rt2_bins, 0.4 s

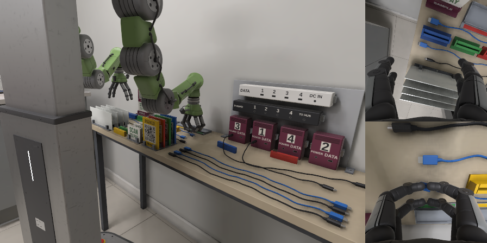R 496 -199 21, 2 0 -100, 25 97 0, 2, tips 18 -9 131, 18 9 130, -18 9 131, -18 -9 131. L 560 342 143, 2 1 -100, 1 -100 -1, 126, tips 18 74 147, 18 -74 147, -18 -74 147, -18 74 147. Base. Camera -489 -654 367, 86 45 -26, 47 -88 2

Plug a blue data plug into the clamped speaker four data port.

0 128 130 128 128 128 101 225 128 122 128 128 134 127 128 134 128 128 121 128 128 128 128 128 128 128 0 128 128 128 128 128 128 128 128 128 128 128 128 128 128 128
